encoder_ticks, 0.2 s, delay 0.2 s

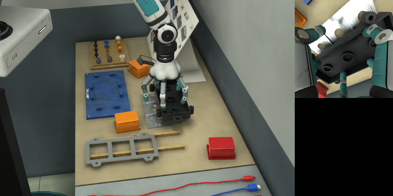R joints -24 54 97 0 29 2, 554 221 66, 1 0 -100, 93 37 1, 120, tips 0 -69 146, 66 -19 147, 41 53 147, -41 53 147, -66 -19 147. Torso joints 858. Base. Camera 802 -985 901, -21 80 -57, 97 23 -3
1775,2657,3157,2050,2373,2074,120,0,-69,146,66,-19,147,41,53,147,-41,53,147,-66,-19,147,858,0,0,2048

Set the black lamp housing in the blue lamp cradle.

1701,2545,3351,2049,2297,2147,147,0,-69,146,72,-36,144,46,75,143,-47,74,143,-72,-36,145,858,0,0,2048
